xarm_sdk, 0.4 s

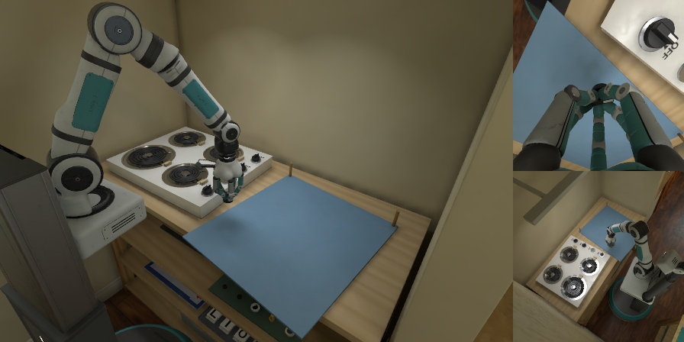R 446 -191 121, 0 0 -100, 91 -41 0, 7, tips 0 -12 145, 14 -7 144, 7 12 144, -5 7 145, -16 -5 145. Base. Camera -275 -738 761, 74 44 -51, 52 -85 2
arm.set_servo_cartesian([445.5, -191.5, 121.3, -180.0, 0.2, 65.8])
arm.set_gripper_position(40)
arm.move_thumb(0.0, -12.2, 144.7)
arm.move_index(14.0, -6.9, 144.3)
arm.move_middle(6.7, 12.4, 144.1)
arm.move_ring(-4.9, 7.5, 144.9)
arm.move_little(-16.3, -5.1, 144.9)
base.move(0.0, 0.0, 0.0)

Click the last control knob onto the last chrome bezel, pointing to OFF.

arm.set_servo_cartesian([510.5, -133.2, 137.8, -179.9, 0.2, 41.2])
arm.set_gripper_position(0)
arm.move_thumb(-1.0, 0.4, 137.3)
arm.move_index(3.1, 8.2, 135.3)
arm.move_middle(0.1, -2.5, 134.4)
arm.move_ring(1.1, -12.6, 130.9)
arm.move_little(2.5, -0.2, 133.1)
